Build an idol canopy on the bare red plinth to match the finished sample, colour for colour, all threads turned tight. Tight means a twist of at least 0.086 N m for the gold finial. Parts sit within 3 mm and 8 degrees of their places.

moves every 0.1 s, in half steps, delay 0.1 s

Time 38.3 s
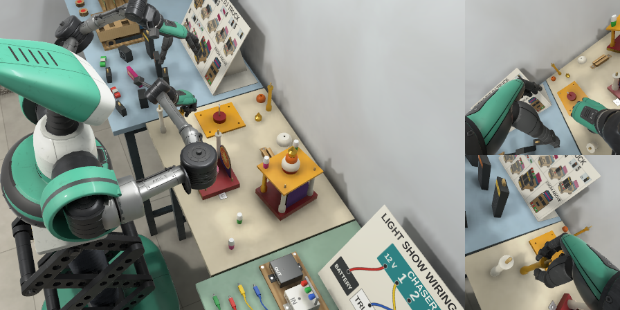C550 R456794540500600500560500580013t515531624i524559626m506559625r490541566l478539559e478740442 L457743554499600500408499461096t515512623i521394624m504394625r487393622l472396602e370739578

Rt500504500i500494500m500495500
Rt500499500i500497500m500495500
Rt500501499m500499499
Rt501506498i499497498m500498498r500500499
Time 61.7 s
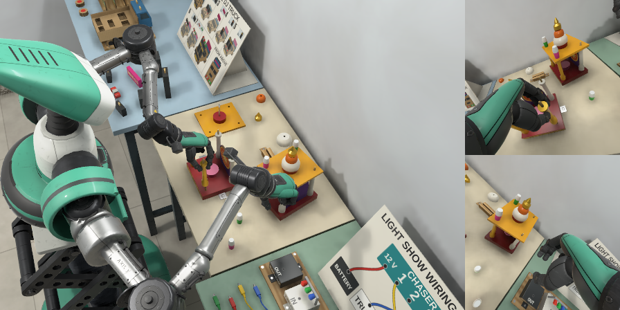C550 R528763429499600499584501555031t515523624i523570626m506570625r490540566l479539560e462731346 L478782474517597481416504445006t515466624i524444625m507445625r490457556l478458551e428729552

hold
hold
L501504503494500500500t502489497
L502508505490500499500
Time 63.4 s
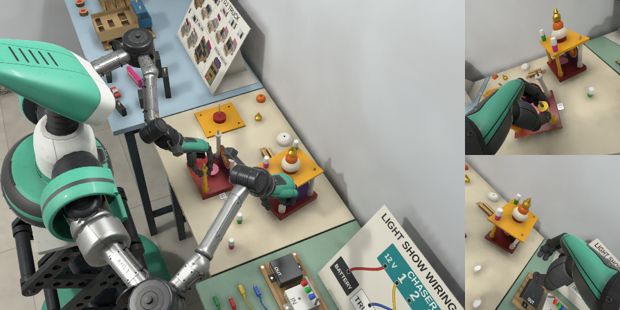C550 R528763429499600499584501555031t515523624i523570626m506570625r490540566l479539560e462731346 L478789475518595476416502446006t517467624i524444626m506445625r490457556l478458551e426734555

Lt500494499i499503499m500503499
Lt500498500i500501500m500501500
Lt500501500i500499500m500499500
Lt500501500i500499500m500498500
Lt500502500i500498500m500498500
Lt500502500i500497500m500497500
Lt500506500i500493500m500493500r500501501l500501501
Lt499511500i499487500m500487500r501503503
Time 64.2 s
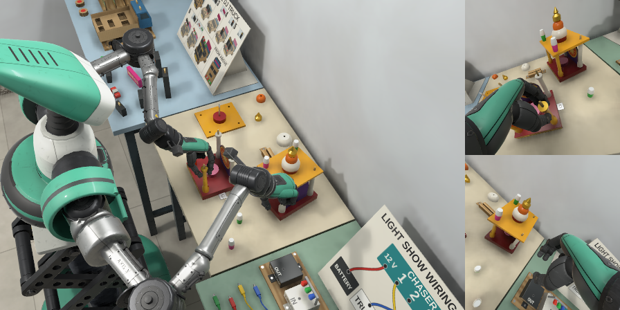C550 R528763429499600499584501555031t515523624i523570626m506570625r490540566l479539560e462731346 L478789475518595476416502446012t516469625i525441626m506442625r490457556l478458551e426734555

Lt499515500i499484500m500483500r500502506l501502505
Lt499517500i499482500m500481500r500501504l501501503
Lt500513500i500486500m500485500r500500503l500500505
Lt500507500r500500502l500501504
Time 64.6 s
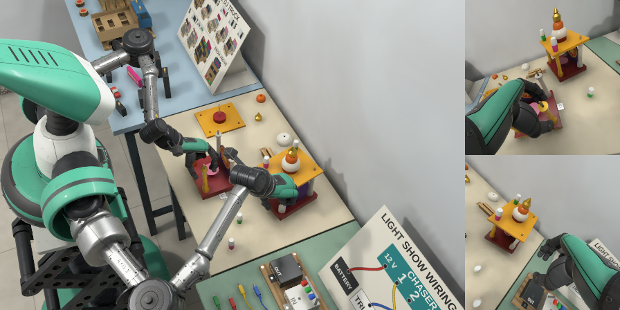C550 R528763429499600499584501555031t515523624i523570626m506570625r490540566l479539560e462731346 L478789475518595476416502446048t515486625i524422626m506422626r490460561l479460555e426734555

Lt500502500r500500502
Lr500500502l501501503
Lr500500502
Lr500500502
Lr500500502
hold
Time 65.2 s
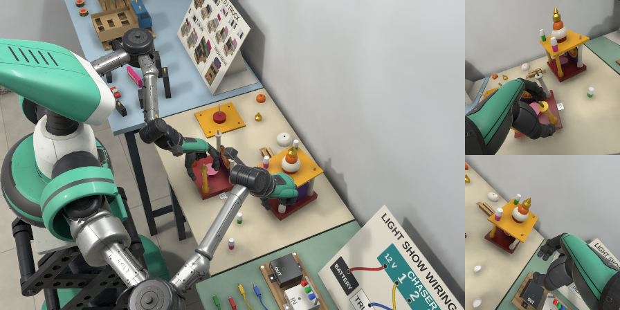C550 R528763429499600499584501555031t515523624i523570626m506570625r490540566l479539560e462731346 L478789475518595476416502446058t515490625i524417626m506417625r490460565l479461560e426734555

hold
L498498499
L498496499
L500482500
L500464500
L500442500e498468499
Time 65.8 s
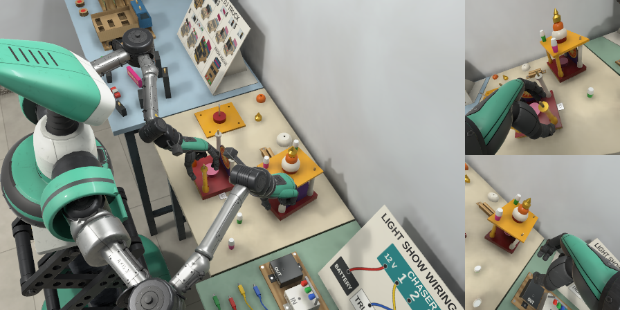C550 R528763429499600499584501555031t515523624i523570626m506570625r490540566l479539560e462731346 L478787474518595475416502446058t515490625i524417626m506417625r490460566l479461560e426734555

L501426504502496501500e497458501
L503416522503490503500e490454505
L506424543504486506500
L509454569506484508500
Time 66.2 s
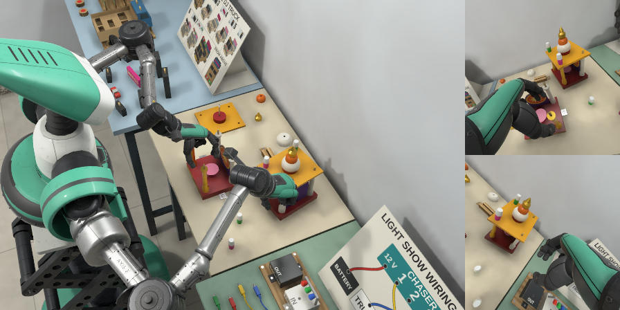C550 R528763429499600499584501555031t515523624i523570626m506570625r490540566l479539560e462731346 L478772477518596477418502443058t515490625i524417626m506417625r490460566l479461560e425726555

L511490589506484508500
L512516598506484508500
L512530596507484509500
L513536594507484509500e459510530
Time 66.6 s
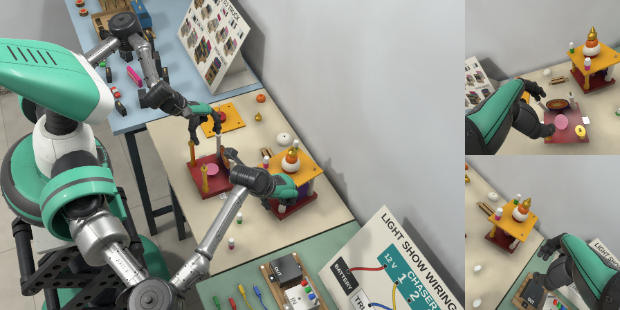C550 R528763429499600499584501555031t515523624i523570626m506570625r490540566l479539560e462731346 L480768495515597483425499433058t515490625i524417626m506417625r490460566l479461560e417725563

L511536593506484506500e458508528
L511536593506482506500
L511534593507482509500
L513536594507484509500
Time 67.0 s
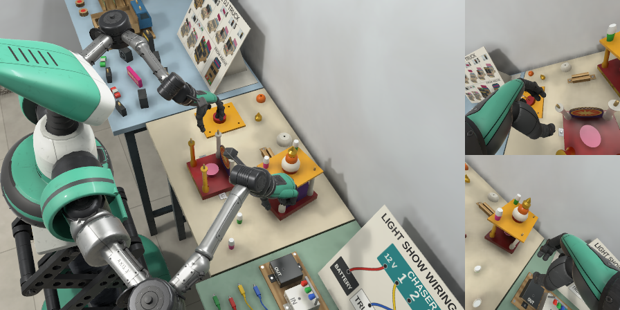C550 R528762429499600499584501555031t515523624i523570626m506570625r490540566l479539560e462731346 L483776516510599489434498425058t515490625i524417626m506417625r490460566l479461560e408727569

L513536594506484506500
L511536593506482506500e477508511
L511536593506482508500e482504508
L513532588506484506500
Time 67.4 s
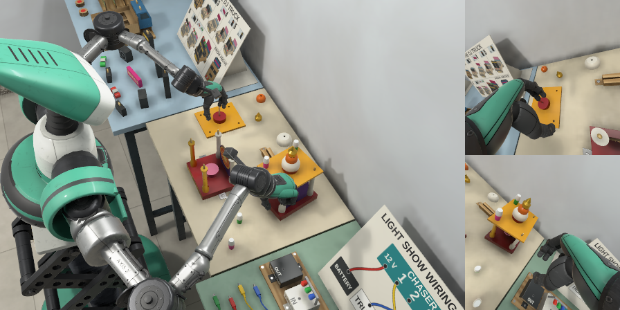C550 R528762429499600499584501555031t515523624i523570626m506570625r490540566l479539560e462731346 L485785537505600494445498417058t515490625i524417626m506417625r490460566l479461560e402730572

L510532580506486506500
L508528560505490504500
L505524538503494503500
L502514518
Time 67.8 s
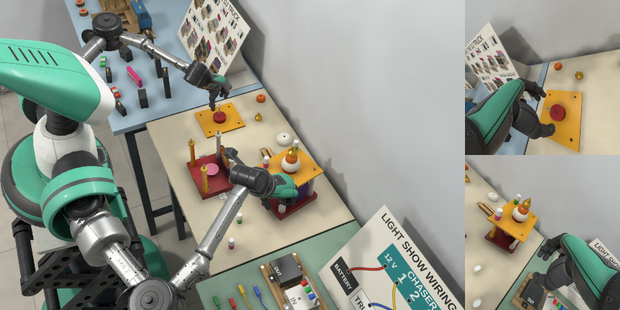C550 R528763429499600499584501555031t515523624i523570626m506570625r490540566l479539560e462731346 L487792554500600498453498411058t515490625i524417626m506417625r490460566l479461560e400733573

hold
hold
hold
L498530499503498499500
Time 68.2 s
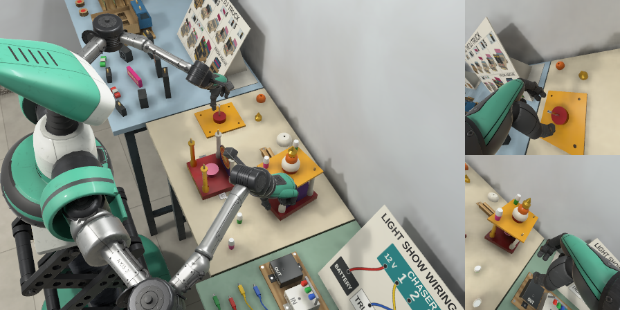C550 R528762429499600499584501555031t515523624i523570626m506570625r490540566l479539560e462731346 L487794556499600499454499411058t515490625i524417626m506417625r490460566l479461560e400733573

L496560499
L498570499e508520496
L500564500
L500552500
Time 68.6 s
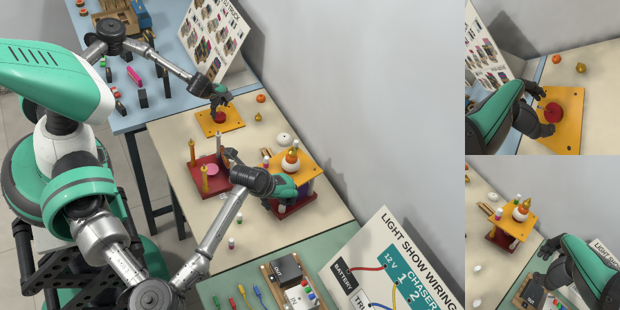C550 R528763429499600499584501555031t515523624i523570626m506570625r490540566l479539560e462731346 L487806556499600500455500411058t515490625i524417626m506417625r490460566l479461560e401737572

L500540500
L500520500
hold
L500500500
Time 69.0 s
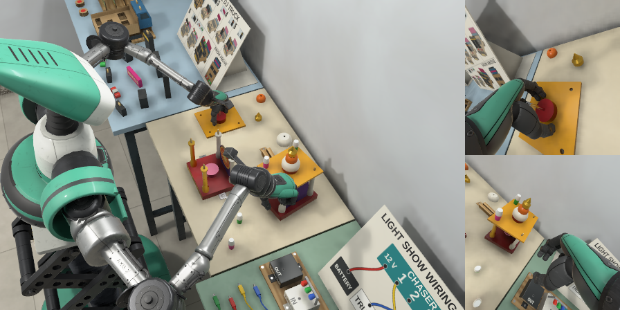C550 R528762429499600499584501555031t515523624i523570626m506570625r490540566l479539560e462731346 L487813556499600500455500411058t515490625i524417626m506416625r490460566l479461560e403740571

L500500500t500497500m500502500
Lt500492499i500503499m500504499r500500498l500500498
Lt501486499i499506499m500507499r500500497
L500496500t501482498i499509499m500509498l501500497
L500478500500506500500t501484498i499508500m500509499r500500497l501499497
L500456500500514500500t500486497i500510499m500510498r500500497
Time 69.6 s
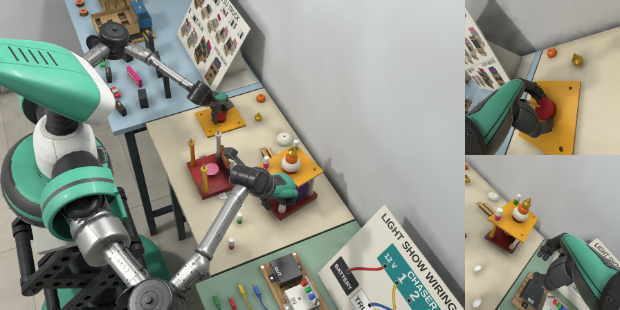C550 R528763429499600499584501555031t515523624i523570626m506570625r490540566l479539560e462731346 L487813556499600500455500411043t516480624i523421625m506422624r490460563l479461558e403740571

L500432500500526500500l501500498
L500414500500536500500t500485497i500510498m500510498r500500497l500500498e460462516
L499400497500544500500t501484497i499509499l500500498e454458515
L500392494500548500500r500499497l500500498e455462514
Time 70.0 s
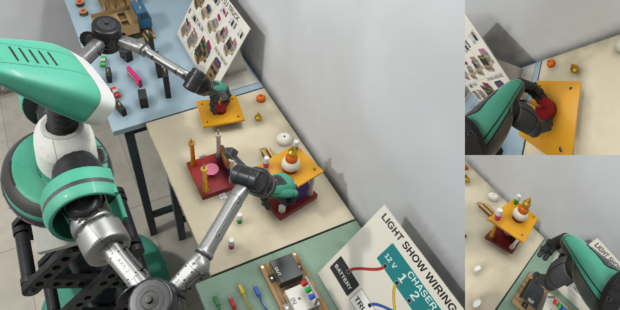C550 R528762429499600499584501555031t515523624i523570626m506570625r490540566l479539560e462731346 L487799556499600500440500420041t515480624i524424625m506425625r490460560l479461555e397735574

L499394480500550500500m500508499l500499498e462472510
L496402463500550500500e473474505
L495420437500550500500e487478502
L493442413498550499500t502483497m499508498r499499499l500499499e503482497
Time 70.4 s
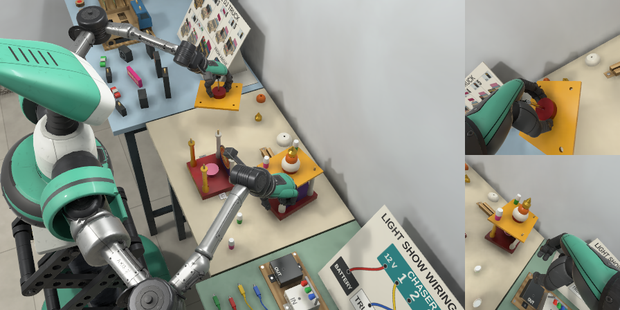C550 R528763429499600499584501555031t515523624i523570626m506570625r490540566l479539560e462731346 L487777552500600500415500448041t515480624i524424625m507425625r490459557l479460552e389728576

L491470399499550502500e512486496
L493488394500550500500
L492500391498550499500r500498499l500499499
L492506391497550501500
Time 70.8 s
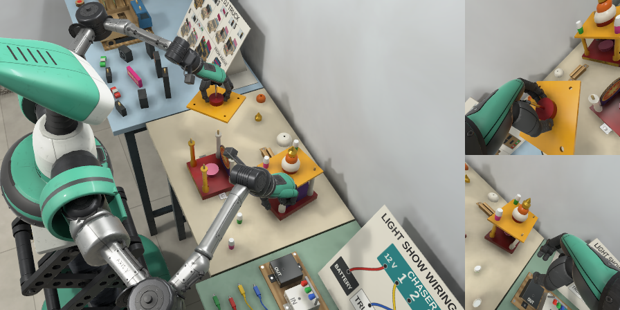C550 R528762429499600499584501555031t515523624i523570626m506570625r490540566l479539560e462731346 L486768531500600500401500484040t516480624i523424626m506425625r490459557l478459552e391725575

L492504391500550500500
L492504391500548500500e543496486
L493504400498544499500e545496482
L494504411498540499500e543496479
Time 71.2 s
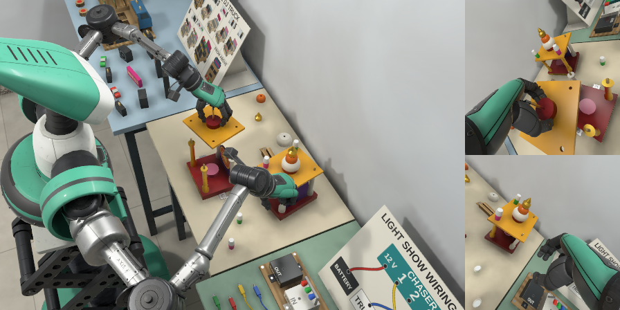C550 R528763429499600499584501555031t515523624i523570626m506570625r490540566l479539560e462731346 L484769507500600500402500522040t516480624i523424626m506425625r490457556l478458551e400725572

L496508435498530499500e533504484
L497514461499518502500e522510491
L497512484499508502500e510506495
L499502497498502499500
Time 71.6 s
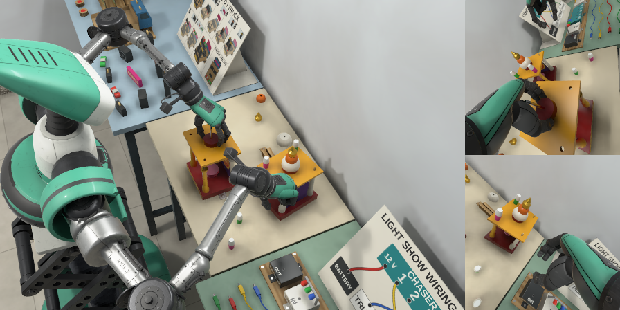C550 R528763429499600499584501555031t515523624i523570626m506570625r490540566l479539560e462731346 L483772492500600500410500544040t516480624i523424626m506425625r490457556l478458551e408725569

hold
hold
L499502502501500498500
L499504502503502499500
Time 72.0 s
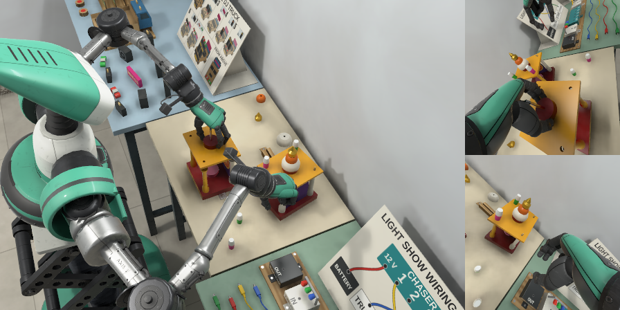C550 R528763429499600499584501555031t515523624i523570626m506570625r490540566l479539560e462731346 L483772491500600499410500544040t516480624i523424626m506425625r490457556l478458551e408725569

L497504501
L497504501
L500508500
L500510500
